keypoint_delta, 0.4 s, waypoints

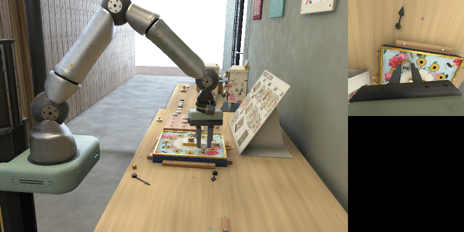R 113 391 1018, 0 100 0, -99 0 -14, 25. Base. Camera 453, 1 28 96, 100 -3 0

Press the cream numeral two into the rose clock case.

R500505500475499497525499504 B500500500
